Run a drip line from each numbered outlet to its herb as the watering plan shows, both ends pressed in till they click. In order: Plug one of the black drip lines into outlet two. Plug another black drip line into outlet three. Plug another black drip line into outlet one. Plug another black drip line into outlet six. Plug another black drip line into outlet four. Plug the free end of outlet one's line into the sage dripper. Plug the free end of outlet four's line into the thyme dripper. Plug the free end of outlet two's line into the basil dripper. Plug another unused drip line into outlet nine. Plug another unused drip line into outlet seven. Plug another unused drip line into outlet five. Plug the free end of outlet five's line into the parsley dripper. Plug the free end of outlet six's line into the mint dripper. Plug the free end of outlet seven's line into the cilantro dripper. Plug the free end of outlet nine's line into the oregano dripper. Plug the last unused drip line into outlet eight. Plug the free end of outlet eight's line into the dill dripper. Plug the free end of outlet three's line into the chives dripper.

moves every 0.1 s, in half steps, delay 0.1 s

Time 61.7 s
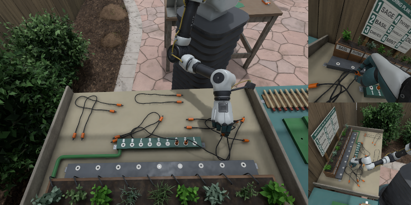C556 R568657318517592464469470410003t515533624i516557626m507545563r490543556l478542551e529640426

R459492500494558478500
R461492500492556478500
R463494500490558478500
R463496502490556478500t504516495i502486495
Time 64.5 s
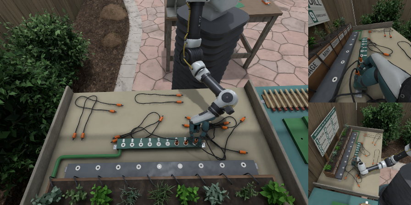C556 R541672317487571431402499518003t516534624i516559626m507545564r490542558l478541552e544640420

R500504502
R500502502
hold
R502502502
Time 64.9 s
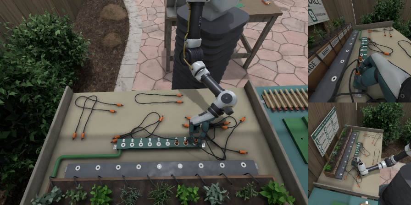C556 R540674317487571431402499518003t516534624i516559626m507545564r490542558l478541552e544641420

hold
R502502500
R502504500t499509497i501490497
R502506500t499510497i502488496m500500499r500501499l500500499
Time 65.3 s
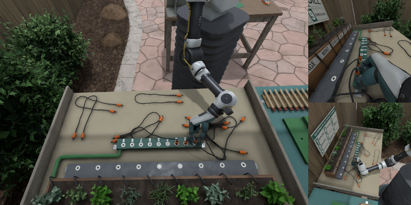C556 R540674317487571431402499518003t516534624i516559626m507545564r490542558l478541552e544641420

R502508502t499512496i502487495
R502508502t500513496i503485495r500501498
R502510502t500515495i503485495
Rt500516495i503484495
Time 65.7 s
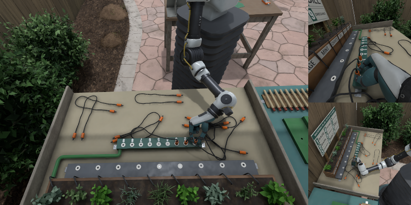C556 R540675317487571431402499518003t516534624i516558626m507545563r490543557l478541551e544641420

R502508502i502484494l500501500
hold
hold
R502508502t500519493i502482492l501500500
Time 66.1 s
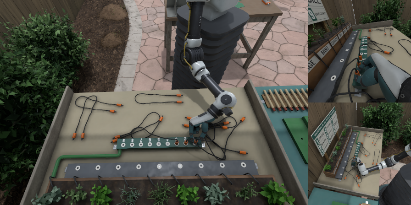C556 R541676317487571431402499518002t516534624i517558626m507545563r490543556l478542551e545641420

R502510502t501527489i504474488
R502512502t501528488i504473487
R502516502
R503518505
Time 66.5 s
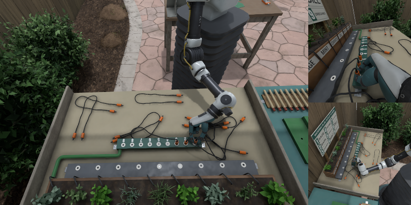C556 R540676317487571430402499518002t517534624i516558626m507545563r490543556l478542551e545641420

R503520505
R501522504
R502522502
hold
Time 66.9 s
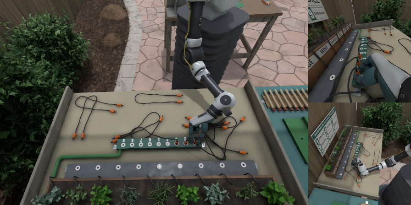C556 R540677317487570430402499518001t517535624i517558626m507545563r490543556l478542551e545641420

hold
R502510502t500521492i503478491
R502504500t500507498i501492498
R502500500t500499500i501501500
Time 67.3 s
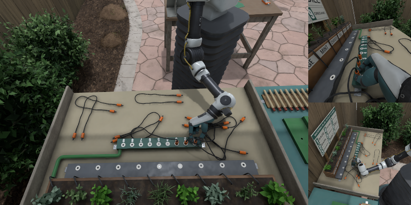C556 R540677317487571430402499518002t517534624i516558626m507545563r490543556l478542551e545641420

R503496505t500497500i501503500
R505490515t500495500i500505500
R507484532t499491500i499509499m500500502r500498504l501498502
R512468552t499494500m500499508r500499503l500499503
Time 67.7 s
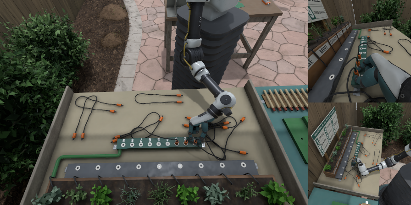C556 R541677319487572431402499518008t517530624i517562626m507545563r490543556l478542551e544641421

R513450564502500500500t498497500i499504499m500498508r500498507l500498506
R513426564505496503500i499501500m499499507r500500504l500500504
R511416553512490509500m499500504r500500504l500500502
R507432542525482518500r500500502l500500502
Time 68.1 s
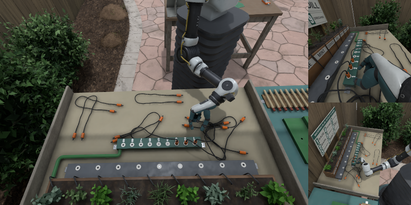C556 R543666330488573433401498516015t515526624i515569625m506543572r490541562l478540557e541644429

R504462531537474526500i500499500r500500502
R503486523545470530500
R504496517545468530500r500500502l501500501
R503502515545470528500m500500501r500499501
